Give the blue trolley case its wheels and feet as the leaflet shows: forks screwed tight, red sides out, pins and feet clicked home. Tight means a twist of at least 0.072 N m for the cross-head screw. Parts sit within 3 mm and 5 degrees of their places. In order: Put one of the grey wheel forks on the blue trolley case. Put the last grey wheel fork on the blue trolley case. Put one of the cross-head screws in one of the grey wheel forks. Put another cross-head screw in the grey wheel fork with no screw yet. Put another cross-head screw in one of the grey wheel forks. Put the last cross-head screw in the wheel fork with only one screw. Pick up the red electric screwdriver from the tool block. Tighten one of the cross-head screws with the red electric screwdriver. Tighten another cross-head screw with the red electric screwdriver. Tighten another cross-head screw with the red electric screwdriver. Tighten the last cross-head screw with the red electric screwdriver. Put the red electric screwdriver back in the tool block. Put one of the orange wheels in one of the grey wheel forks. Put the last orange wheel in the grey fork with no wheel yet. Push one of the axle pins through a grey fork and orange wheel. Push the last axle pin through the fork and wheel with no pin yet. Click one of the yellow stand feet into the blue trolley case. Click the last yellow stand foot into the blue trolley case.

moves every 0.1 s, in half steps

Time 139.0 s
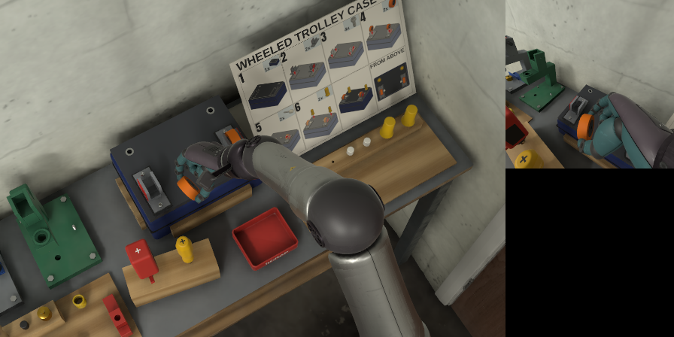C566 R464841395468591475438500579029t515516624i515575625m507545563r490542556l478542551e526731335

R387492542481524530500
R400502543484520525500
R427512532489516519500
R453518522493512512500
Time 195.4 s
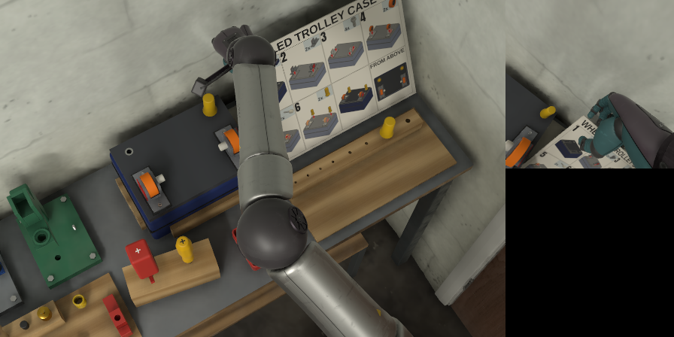C566 R490818449516598510451499587024t515520624i515574625m506543574r490540566l479539560e503748336

R637486492496500507500e575444513
R640508492496500507500e576456520
R637522492496500507500e573466525
R636534491496500507500e575478531
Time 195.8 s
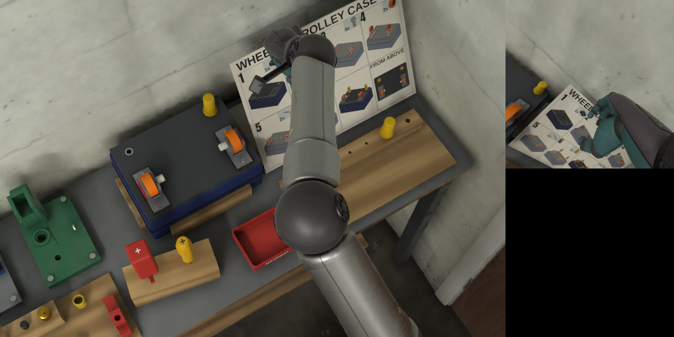C566 R514819448512599508451499587024t515520624i515574625m506543574r490540566l479539560e516739338

R633542492496500507500e573486537
R630552493493500508500e571496540
R626556493493500508500
R623564494496500507500
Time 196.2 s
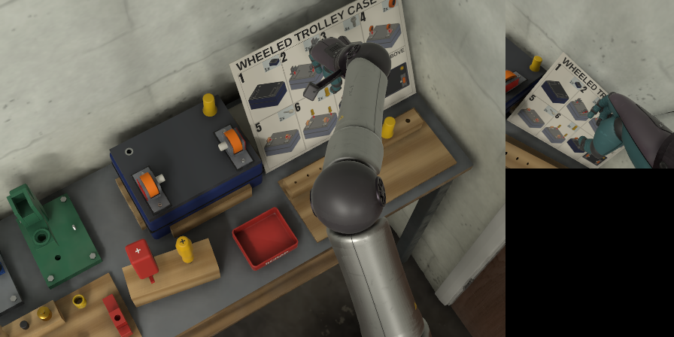C566 R536828447508600504451500587024t515520624i515574625m506543574r490540566l479539560e528738344

R621570493496500507500
R619574493496500507500
R614580493496500507500
R607586494496500507500
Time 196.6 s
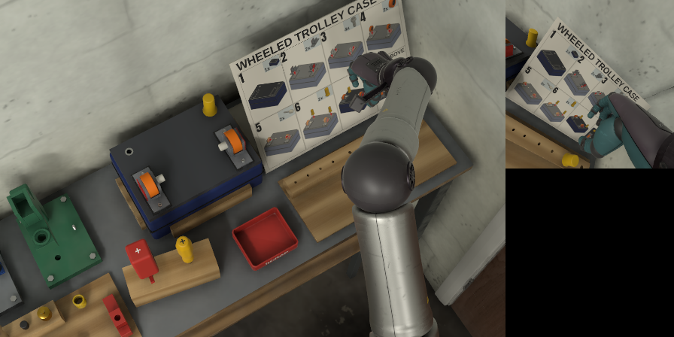C566 R556842446504600502451500587024t515520624i515574625m506543574r490540566l479539560e540742353

R600592494497500505500
R588594495497500505500
R571592496
R546578496498500503500e546546537
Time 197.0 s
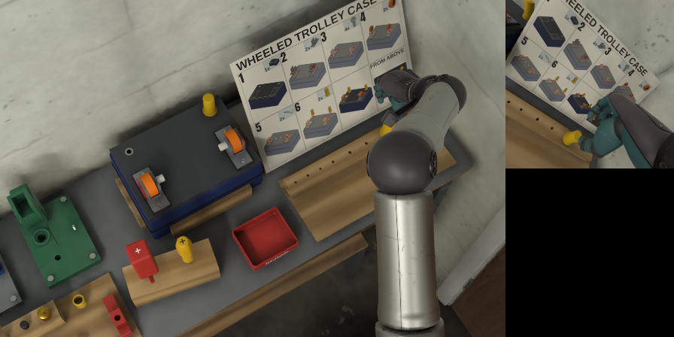C566 R570858446501600500451500587024t515520624i515574625m506543574r490540566l479539560e550750362

R525558496
R511532497
hold
hold
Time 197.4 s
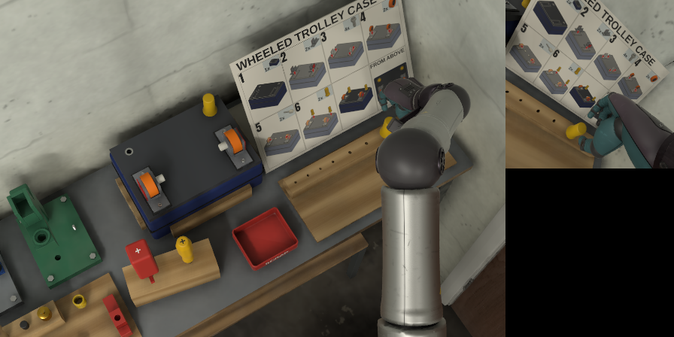C566 R572864445500600500451500587024t515520624i515574625m506543574r490540566l479539560e555755366

hold
hold
hold
R498498499
hold
R498500499
R499500497
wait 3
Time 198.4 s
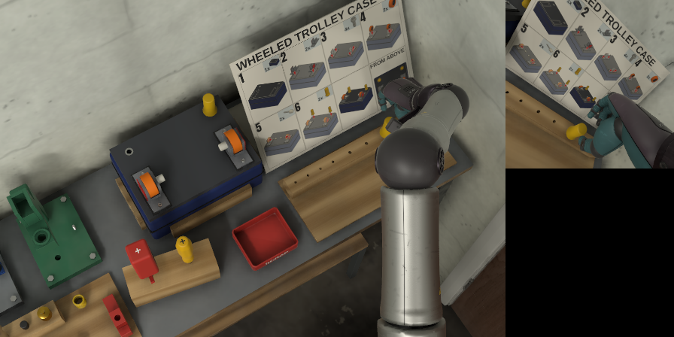C566 R572864445500600500451500587024t515520624i515574625m506543574r490540566l479539560e554755366

R499514497
R500530496502500501500
R500544496
R502546497
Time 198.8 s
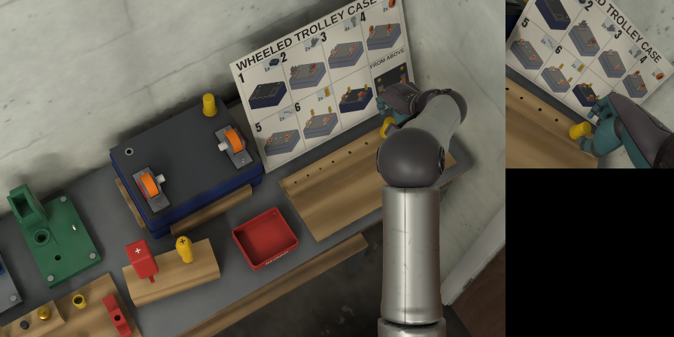C566 R572869445500600500451499587024t515520624i515574625m506543574r490540566l479539560e555757367

R501540498
R501530498
R501518498
hold
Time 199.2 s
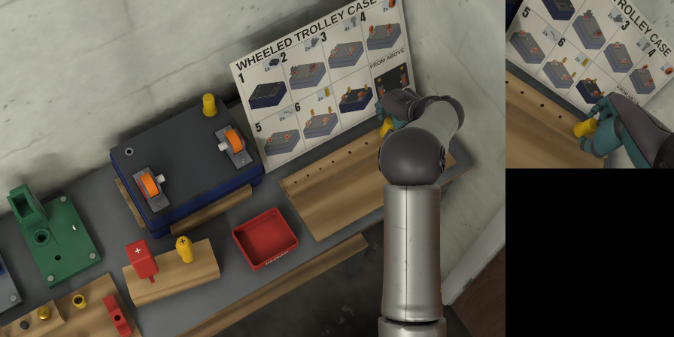C566 R572874445500600501451499587024t515520624i515574625m506543574r490540566l479539560e557760369

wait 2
Rt501504500i500496500
hold
Rt500504500i500496500
Rt500503500i500495500
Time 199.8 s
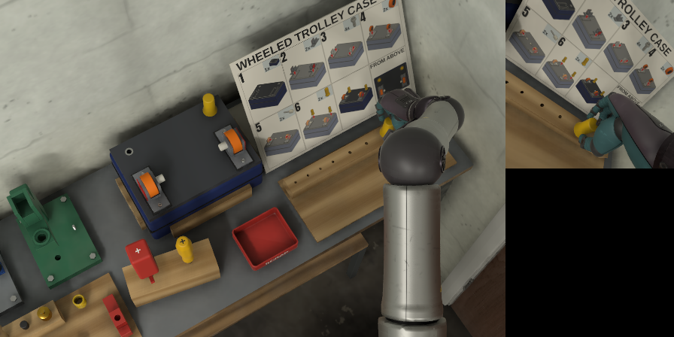C566 R572874445500600501451499587018t515523624i515570625m506543574r490540566l479539560e557761369

Rt500503500
Rt500503500i500495500
Rt500503500i500495500
Rt500503500i500495500
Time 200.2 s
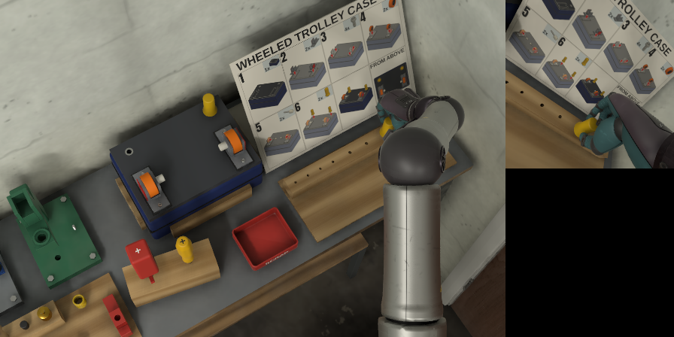C566 R572874445500600501451499587013t515526624i515565625m506543574r490540566l479539560e557761369

Rt500503500i500495500
Rt500501500i500497499
Rt500506499i500494498m500500499r500501499l500500499
Rt501511497i502490496m500500497r500500497l500500497
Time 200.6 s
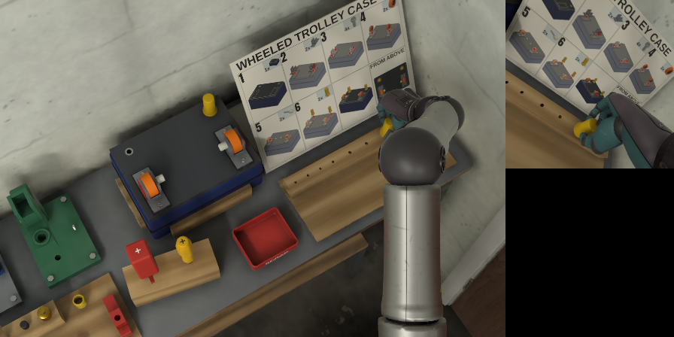C566 R572874445500600501451499587012t515526624i515563625m506543574r490540566l479539560e557761369

Rt501512497
Rt501512497i502490497m500500497r500500497
Rm500500497r500500497l501501498
Ri501489497m500500497l501501498
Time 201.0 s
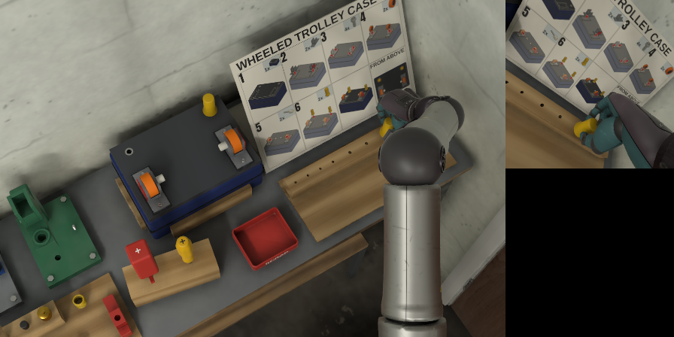C566 R572874445500600501451499587010t515528624i516563625m506544570r490540561l479540556e557761369

Rm500500497r500500497l501501498
Rm500500497r500500497l500500498
R499496497
R499484497m500500497r500501497l500500498
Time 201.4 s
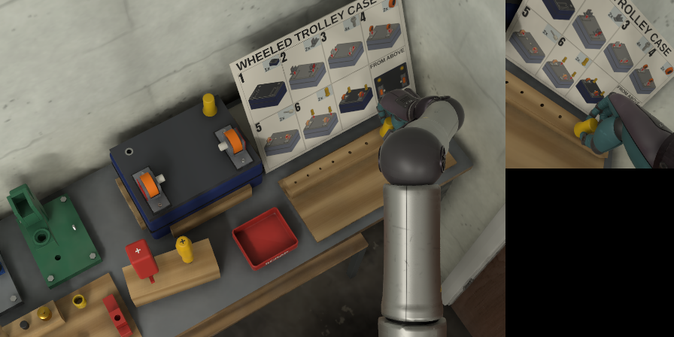C566 R572874445500600501451499587010t515528624i516563625m506544566r491540559l479540554e557761369

R497466498
R486444497
R469430494m500501498r499501499l500501498
R441422490
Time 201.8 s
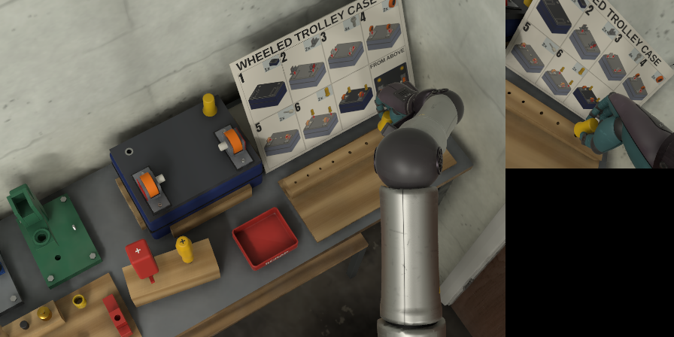C566 R569865445500600501451499587011t515528624i516563625m506544564r490541557l479541552e554755366

R416420487
R394426484r500502499
R384434483
R379442482
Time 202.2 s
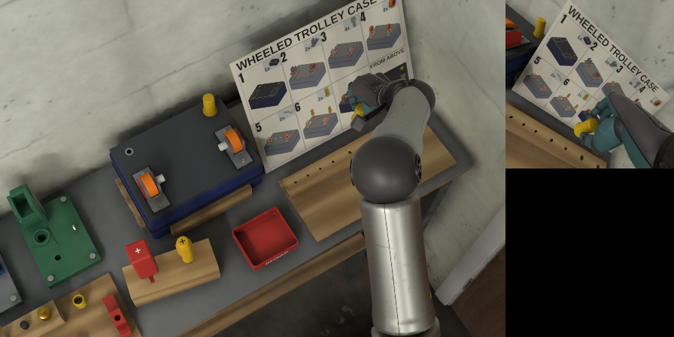C566 R551853442500600501451499587011t515528624i516563625m506545563r490543556l478541551e544746358

R377446481
R376452480
R373454481
R373458481e441482453
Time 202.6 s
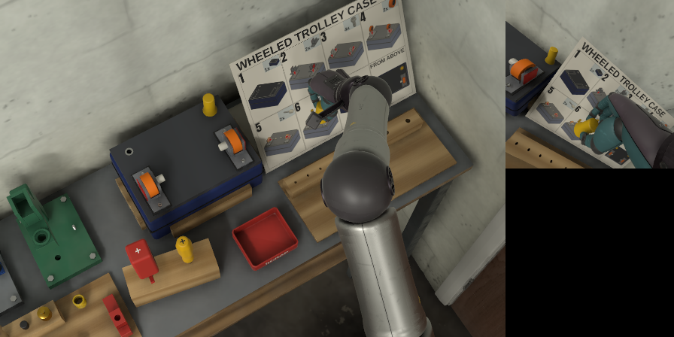C566 R529845440500600501451499587011t515528624i516563625m506545563r490543556l478541551e532740349

R371462480e440488455
R373464481e439494457
R371466480e434500458
R370468482e434506458
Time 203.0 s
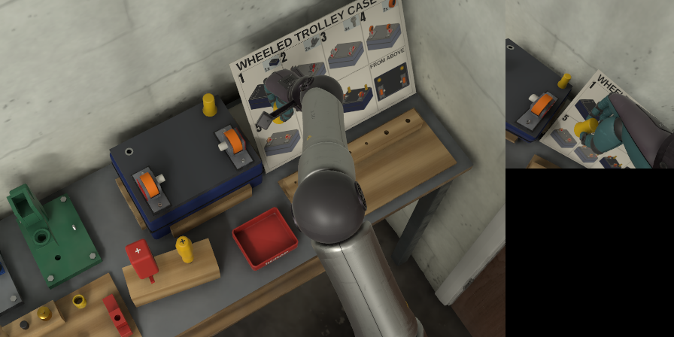C566 R506839437500600501451499587011t515528624i516563625m506545563r490543556l478541551e522738341

R369472479e431512459
R370476482e430520461
R369480479e429526462
R368482481e428532464
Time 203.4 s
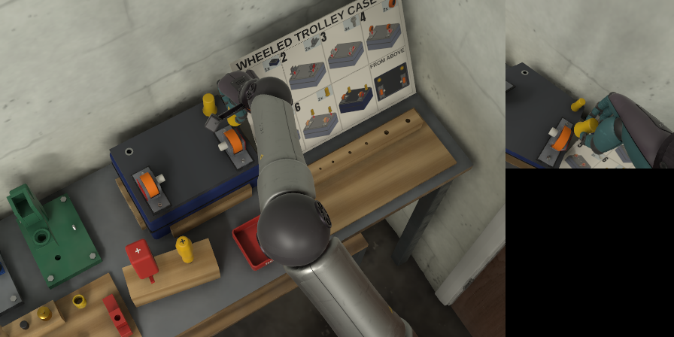C566 R483835434500600501451499587011t515528624i516563625m506545563r490543556l478541551e510741334

R369484479e429538467
R368488481e430544470
R368494481e432552473
R368500481e435558477
